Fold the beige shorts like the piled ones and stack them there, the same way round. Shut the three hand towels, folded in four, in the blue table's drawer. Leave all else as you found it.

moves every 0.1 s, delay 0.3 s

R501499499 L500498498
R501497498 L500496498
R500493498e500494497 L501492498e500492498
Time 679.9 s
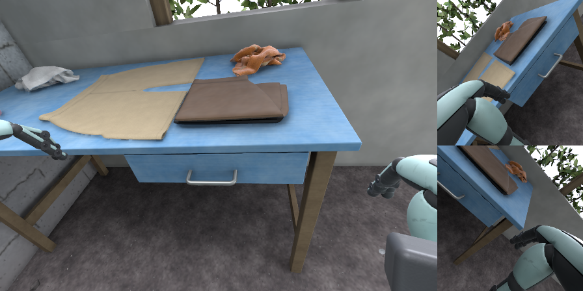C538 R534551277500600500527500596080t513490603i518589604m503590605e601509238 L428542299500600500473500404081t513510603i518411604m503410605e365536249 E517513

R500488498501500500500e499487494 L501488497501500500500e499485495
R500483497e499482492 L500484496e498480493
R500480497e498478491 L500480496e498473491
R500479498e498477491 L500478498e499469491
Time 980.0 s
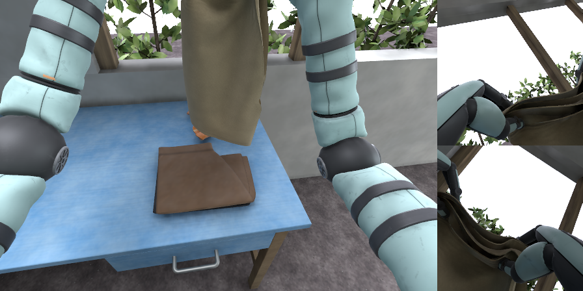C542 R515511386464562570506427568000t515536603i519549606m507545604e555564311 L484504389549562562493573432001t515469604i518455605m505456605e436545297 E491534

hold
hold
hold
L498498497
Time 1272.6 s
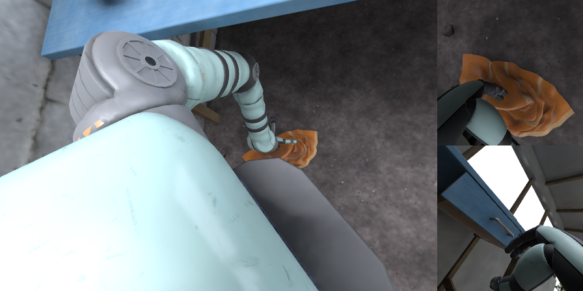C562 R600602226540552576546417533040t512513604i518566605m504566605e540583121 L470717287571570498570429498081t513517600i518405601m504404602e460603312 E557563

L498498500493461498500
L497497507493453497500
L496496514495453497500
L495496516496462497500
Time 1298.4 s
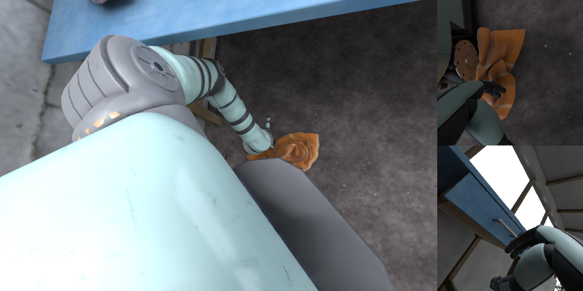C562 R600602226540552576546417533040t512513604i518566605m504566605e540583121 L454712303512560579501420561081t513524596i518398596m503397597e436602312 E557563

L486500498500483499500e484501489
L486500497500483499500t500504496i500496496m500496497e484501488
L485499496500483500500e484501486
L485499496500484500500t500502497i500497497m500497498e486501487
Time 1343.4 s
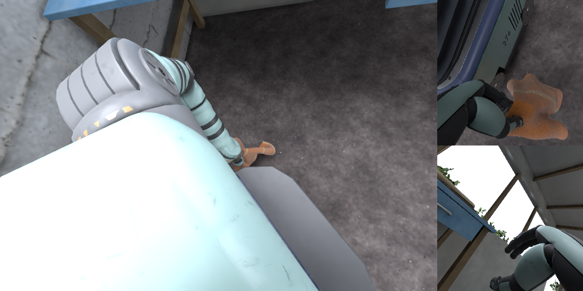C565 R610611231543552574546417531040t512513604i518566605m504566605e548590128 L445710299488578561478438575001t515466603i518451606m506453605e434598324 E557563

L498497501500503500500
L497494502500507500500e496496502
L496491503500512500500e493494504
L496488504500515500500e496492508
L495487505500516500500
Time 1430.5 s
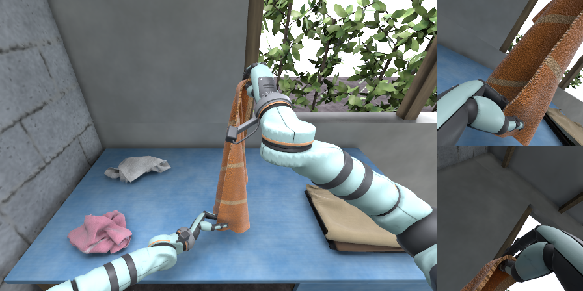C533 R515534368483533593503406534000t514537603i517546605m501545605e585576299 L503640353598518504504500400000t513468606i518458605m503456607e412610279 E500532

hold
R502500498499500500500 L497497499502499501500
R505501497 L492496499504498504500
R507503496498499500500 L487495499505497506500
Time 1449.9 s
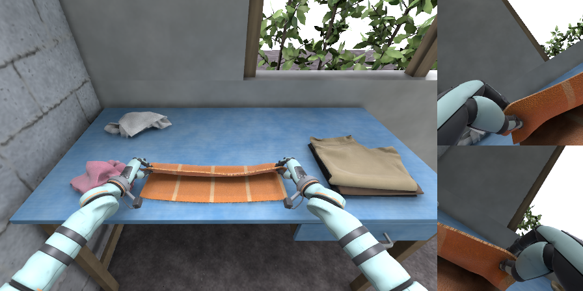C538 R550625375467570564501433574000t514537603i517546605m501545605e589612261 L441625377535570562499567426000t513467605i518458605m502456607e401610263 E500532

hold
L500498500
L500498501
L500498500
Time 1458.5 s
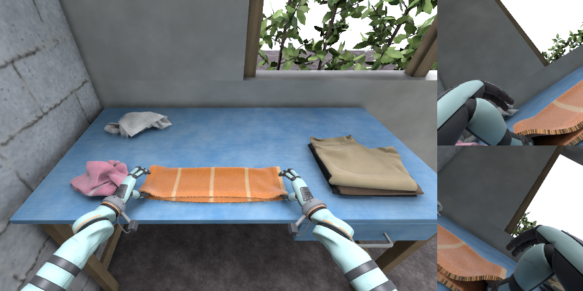C538 R551630361467564570501427568054t512506605i518572605m503572605e588620244 L439630364536564568499573432054t512494605i518427605m503428605e401617249 E500532

R503495488 L499494488
R502495491 L499495490
R501496494 L500496494
hold
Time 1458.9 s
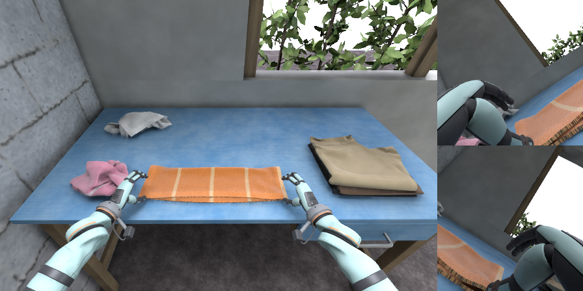C538 R552629356467564570501427568054t512506605i518572605m503572605e590620239 L439628359536564568499573432054t512494605i518427605m503428605e400617244 E500532

hold
L500499499
hold
R500498497t500499500 L500497498
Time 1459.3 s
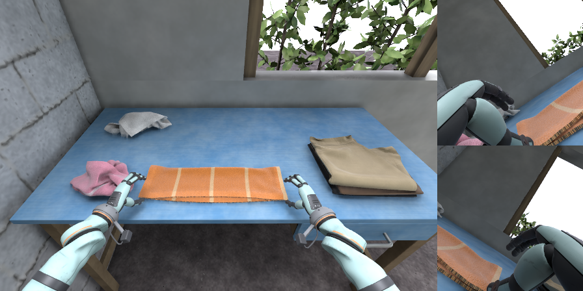C538 R553628354467564570501427568054t512506605i518572605m503572605e591620238 L438628358536564568499573432054t512494605i518427605m503428605e399617243 E500532

R502495491499501499500t500500499 L500494495
R504491483498502498500t500501500i500499500 L500490492
R507489474497503497500t501505500i500496500m500498500 L500485488
R510487468496504496500t500501500i500499500m500499500 L499482484
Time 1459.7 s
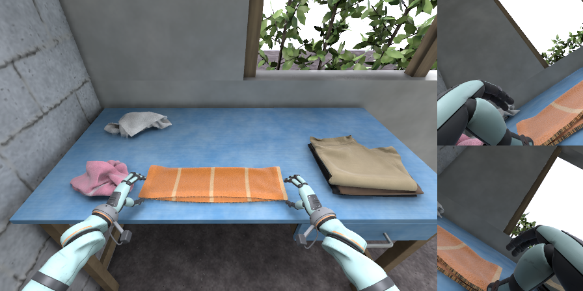C538 R553627352468565569501427568054t512505605i518572605m503572605e591620237 L438627357536564568499573432054t512494605i518427605m503428605e399617242 E500532

R512488468496504495500t500507500i500497500m500497500e510496474 L499481484
R514491470496504495500t500500499i500500499m500499500e510495475 L499481487
R517495473497504496500t500499500i500501500e509494475 L499482490
R519499475497503497500t500498500i500501500e511492475 L498483491
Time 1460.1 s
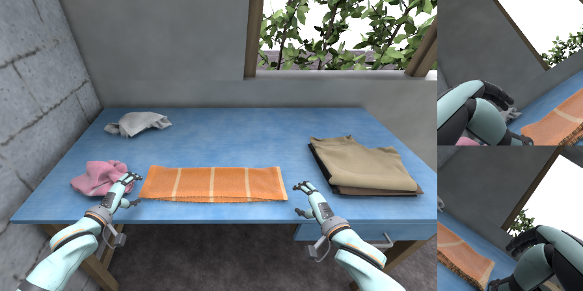C538 R557623340476570567501431572049t513509605i518570605m503571605e594619226 L438620351535564568499573432054t512494605i518427605m503428605e397617237 E500532

R522501475497503497500e513488474 L498483491
R525503475497503497500i500499500 L498484492
R529504476498502497500 L498484492
R530505477498502497500t500501500m500499500 L497485493
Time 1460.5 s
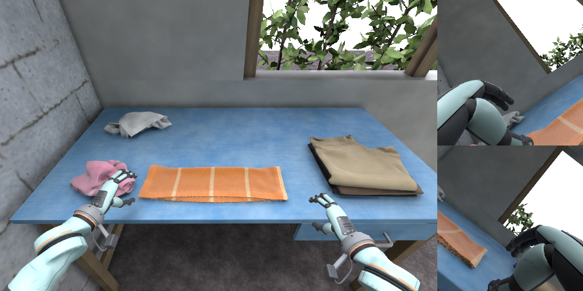C538 R566622328483575564501435576049t513508604i518571605m503570605e599615214 L437613347536564568499573431054t512494605i518427605m503428605e394616234 E500532

R531507480497503497500 L498485494
R532508482497503497500i500499500 L498486495
R532508485497502497500 L497487495
R532508488497502497500 L498487496
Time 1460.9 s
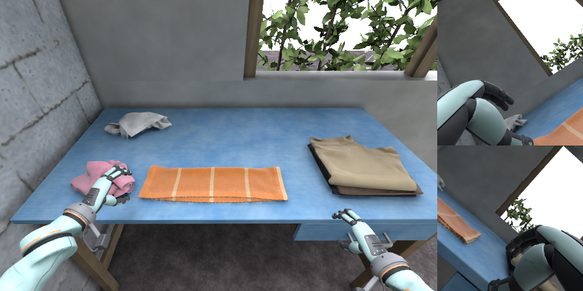C538 R579625318489578562501438578048t513509605i518570605m503570605e605608203 L436607344536564568498573432054t512494605i518427605m503428605e392614234 E500532

R531509491498502497500 L498488497
R529511494499502498500 L498488497
R529513495500502498500t500501500 L498489497
R529515495500502498500 L498489497
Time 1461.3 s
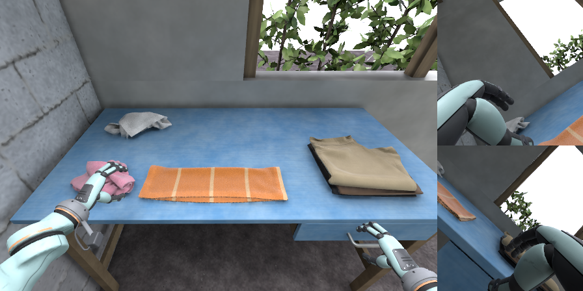C538 R593630313494581559501441581047t513509605i518569605m503569606e610599197 L435602343536564568498573432054t512494605i518427605m503428605e390613234 E500532

R528517496499502498500i500499500m500499500 L499490497
R529519497 L499491498
R529521497499501498500 L498491498
R527522497499502498500 L498491498
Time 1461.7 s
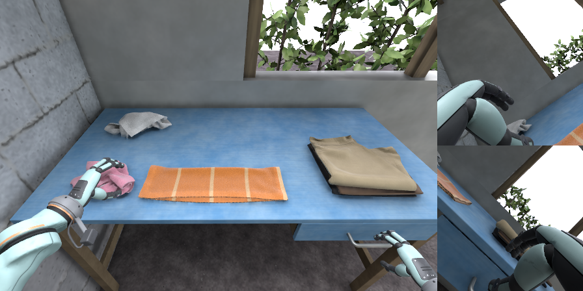C538 R606637311497581558501442581047t513510605i518569605m503569606e612597196 L434598342536564568498573432054t512494605i518427605m503428605e388611234 E500532

R521517498500502498500 L499493499
R514510499 L499496499
R506504499
hold
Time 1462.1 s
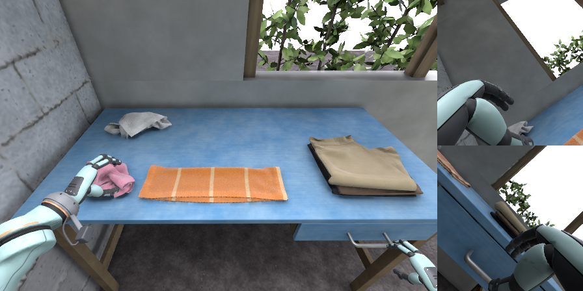C538 R618647310500582558502442582046t513510605i518568605m503569606e613597198 L434595342536564568498573432054t512494605i518427605m503428605e387610235 E500532

hold
hold
L500498499
R500498500
R500501506499500500500t500506500i500496500m500498500
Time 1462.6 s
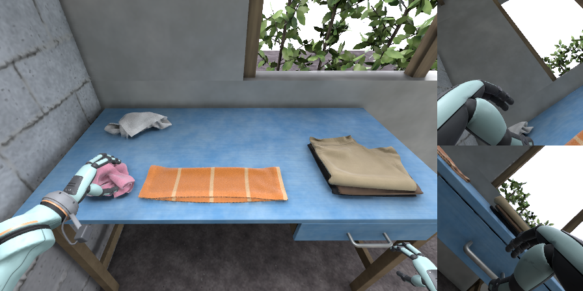C538 R620648310501582558502442582046t513510605i518568605m503569606e613597199 L434594342536564568498573432054t512494605i518427605m503428605e387610235 E500532

R500504512t500502500i500498500m500497500
R501507517498500500500t500508499i500495499m500497499
R501509521t501519496i500487498m500492498
R501510521498500500500t500503500i500498500m500498500
R500510519497500499500t501510498i500493499m500495499
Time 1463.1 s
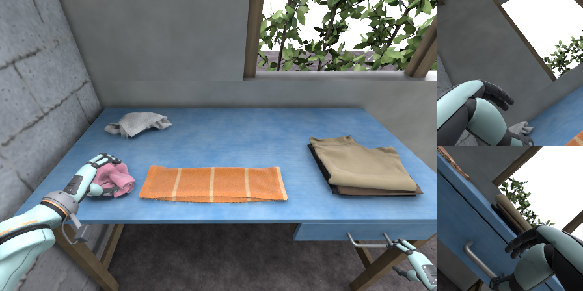C538 R620651315501583556502444583040t513513604i518566605m503566605e614598205 L434594342536564568498573432054t512494605i518427605m503428605e387610235 E500532

R500509515t499491502i500505501m500501501
R500509511499500500500
R500510509
R500510508
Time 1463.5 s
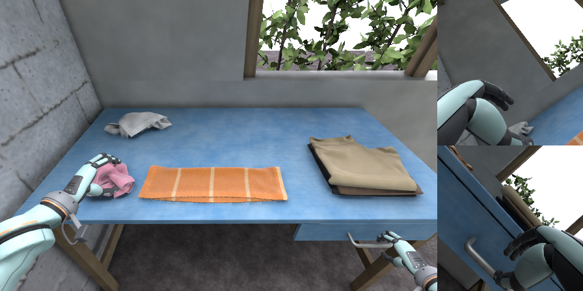C538 R620656323501584554501446584024t513523603i518559604m503562604e615600213 L434594342536564568498573432054t512494605i518427605m503428605e387610235 E500532

R499510507
R499509505
R499507502
R500504500
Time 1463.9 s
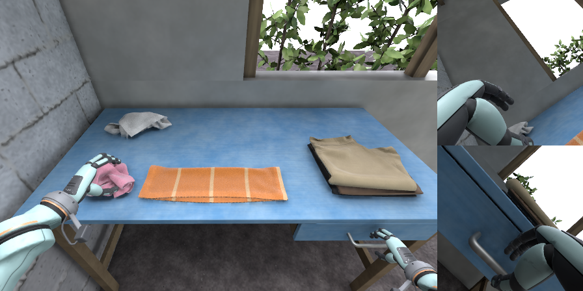C538 R620661328501585553501447585035t512515605i518563605m503563605e613604220 L434594342536564568498573432054t512494605i518427605m503428605e387610235 E500532

hold
hold
hold
Rt501506500i500496500m500495500
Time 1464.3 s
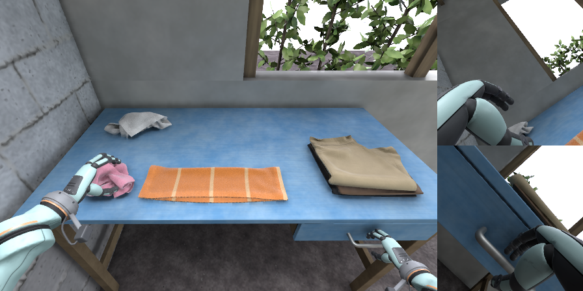C538 R620664328501585553501447585035t512515605i518563605m503563605e612605222 L434594342536564568498573432054t512494605i518427605m503428605e387610235 E500532

hold
Ri500495500
Rt500506499
Rt501515496i500491498m500495499
Rt499500500i500499500m500499500
Rt500502500i500496500m500495500
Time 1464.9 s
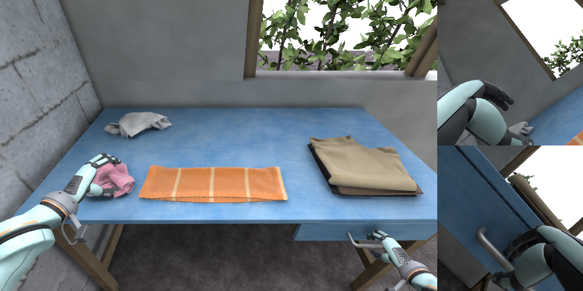C538 R620664328501585553501447585025t513521605i518559605m503558605e612605222 L434594342536564568498573432054t512494605i518427605m503428605e387610235 E500532

Rt500494501m500496500
Ri500497500
Rt500503500m500499500
Rt501518495i499491497m501496498
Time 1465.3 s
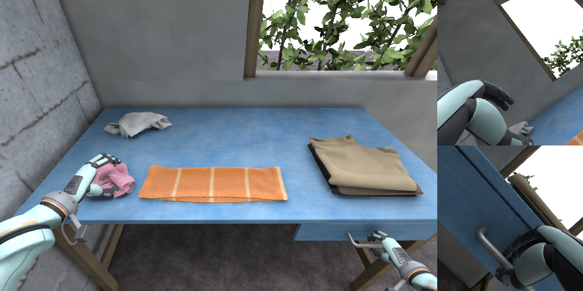C538 R620664328501585553501447585016t513525604i518555605m503555605e612605222 L434594342536564568498573432054t512494605i518427605m503428605e387610235 E500532

Rt500504500i500499500m500499500
Rt501510497i500493498m500495499
Rt502519492i500487495m500493498
Rt504531483i499479490m501488495
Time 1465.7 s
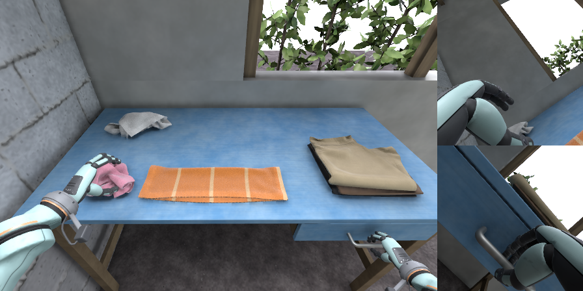C538 R620664328501585553501447585008t513530603i517550604m504551604e612605222 L434594342536564568498573432054t512494605i518427605m503428605e387610235 E500532

Rt505533480i499478489m501488494
Rt505534479i498477488m501487494
R499496499
Ri499478488m499489494
Rt505530480m498491495
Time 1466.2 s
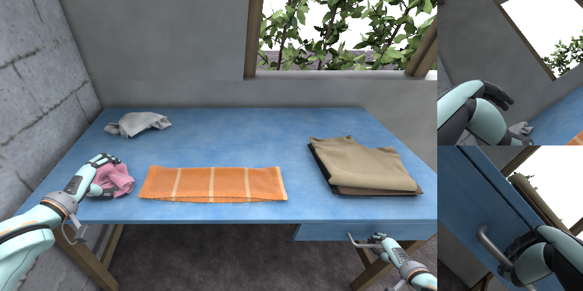C538 R620665328501585553501447585000t513534602i517546603m504547604e611605222 L434594341536564568498573432054t512494605i518427605m503428605e386610234 E500532

Rt505531480
hold
hold
R499491495
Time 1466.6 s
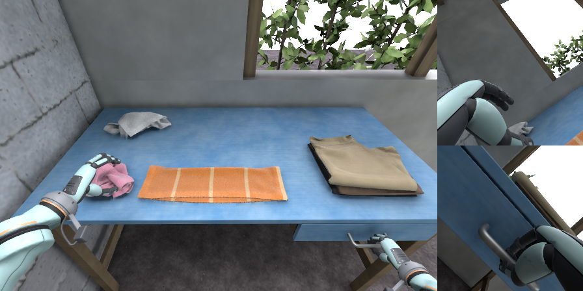C538 R620666328501585553501447585000t513536602i517543603m502542602e611605222 L433594341535564568498573432054t512494605i518427605m503428605e386610234 E500532

R499491492
R499491488
R499491486
R499491485
R499491485
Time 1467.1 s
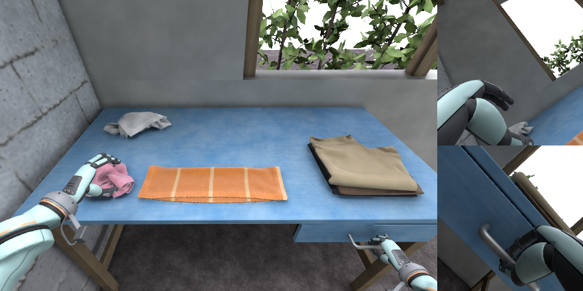C538 R620666326501585553501447585000t513536602i517543603m502542602e611605219 L433594341535565568498573431054t512494605i518427605m503428605e386610234 E500532

R499491484
R499491485
R499491488
R499491491
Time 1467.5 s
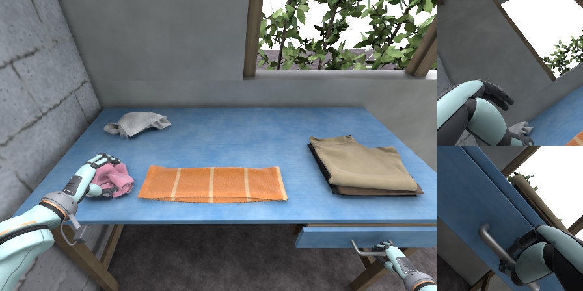C538 R620666321501585553501447585000t513535602i517543603m502542602e610605214 L433594341535564568498573432054t512494605i518427605m503428605e386610234 E500532

hold
hold
hold
R499493494
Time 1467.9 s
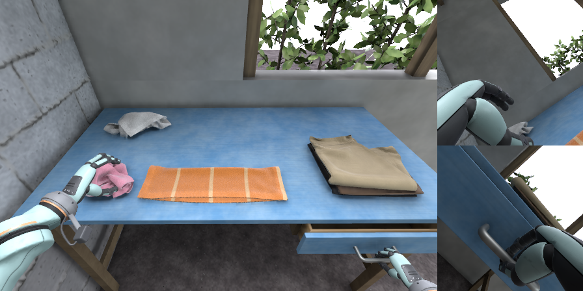C538 R620666317501585553501447585000t513535602i517543603m502542602e610604211 L433594341535564568498573432054t512494605i518427605m503428605e386610234 E500532

R499494491
R499496486
R499498482
R499498480t505531479i498478487m503491495
R499497479
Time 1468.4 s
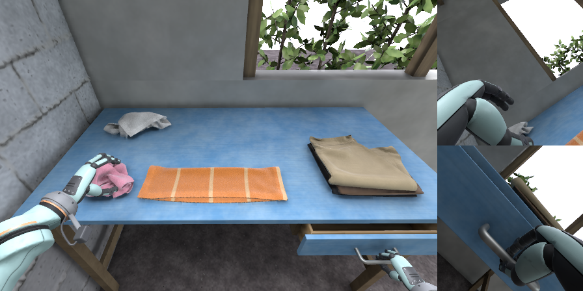C538 R620666315501585553501447585000t513536602i517543603m502542602e610604209 L433594341535564568498573432054t512494605i518427605m503428605e386610234 E500532

R499496477
R499496476
R499496476t506530481i498477486m502491496
R499496475
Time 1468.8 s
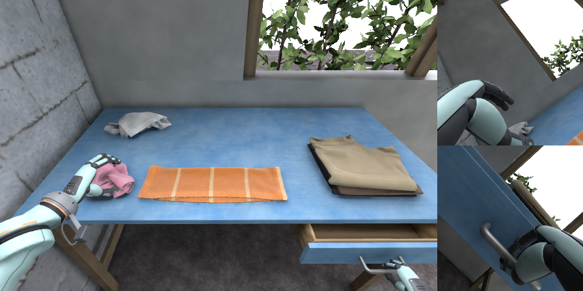C538 R620667308501585553501447585000t512538601i518543603m502541602e609603203 L434594341536564568498573432054t512494605i518427605m503428605e386610234 E500532

R499496473
R499496472t506530480i498475485m500491494
R499496471
R499496470m499490494
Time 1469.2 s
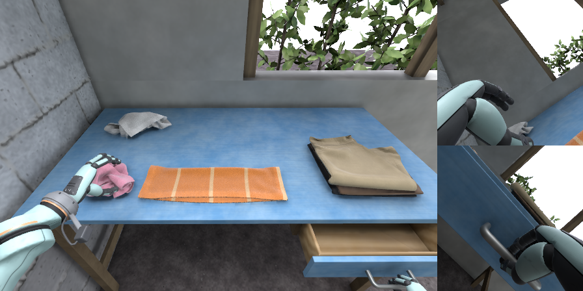C538 R620667298501585553501447585000t513538601i518544604m505540603e607601194 L434594341536564568498573432054t512494605i518427605m503428605e386610234 E500532

R499496469
R499496468m500491494
R499496467m500491494
R499496467
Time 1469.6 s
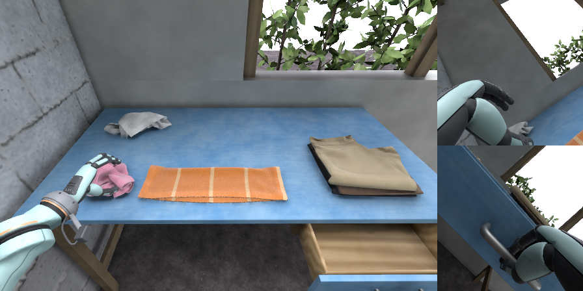C538 R619667286501585553501447585000t513538601i518544604m504540603e605597186 L434594342536564568498573432054t512494605i518427605m503428605e386610235 E500532

R499496473
R499496481
R499496490t507531479i498475484
hold
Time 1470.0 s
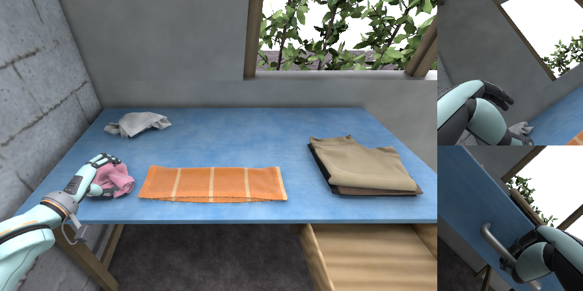C538 R619667272501585553501447585000t513538601i518543604m504539603e602593178 L434594342536564568498573432054t512494605i518427605m503428605e386610235 E500532

hold
R499496494
R499497490
R499497488
